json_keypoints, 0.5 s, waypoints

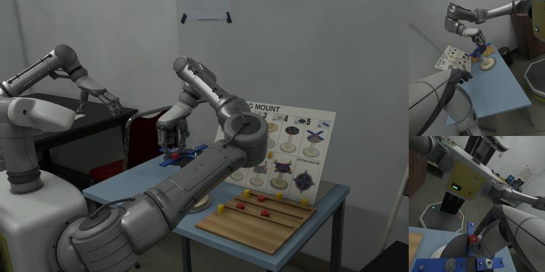R 509 35 189, 0 0 -100, -94 35 0, 8, tips 16 33 134, 16 68 136, 7 48 78, -11 43 69. L 509 448 235, 0 0 -100, -36 93 0, 104, tips 6 35 118, 25 -136 118, 7 -137 118, -12 -138 114. Base. Camera -252 -830 611, 68 66 -31, 68 -73 -5
{"right": {"points": [508.6, 35.7, 308.8, 521.6, 30.4, 188.8, 495.5, 40.3, 188.8], "thumb": [15.8, 33.5, 134.0], "index": [16.4, 67.7, 135.6], "middle": [6.9, 47.5, 77.6], "ring": [-10.6, 43.2, 69.2]}, "left": {"points": [509.4, 449.0, 354.8, 487.0, 506.2, 234.6, 531.3, 390.8, 235.0], "thumb": [6.1, 35.2, 117.5], "index": [24.5, -136.1, 117.9], "middle": [6.7, -136.8, 118.3], "ring": [-11.6, -137.6, 114.0]}, "base": [0.0, 0.0, 0.000]}

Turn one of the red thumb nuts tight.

{"right": {"points": [508.5, 34.5, 308.3, 513.8, 25.5, 188.4, 503.6, 42.7, 188.3], "thumb": [16.8, 48.7, 128.9], "index": [19.3, 51.0, 130.6], "middle": [7.0, 47.7, 72.0], "ring": [-10.6, 43.8, 63.4]}, "left": {"points": [509.6, 448.6, 354.9, 487.2, 505.9, 234.7, 531.5, 390.4, 235.0], "thumb": [5.8, 35.1, 117.5], "middle": [6.6, -136.9, 118.2], "ring": [-11.6, -137.6, 114.1]}, "base": [0.0, -0.1, 0.000]}
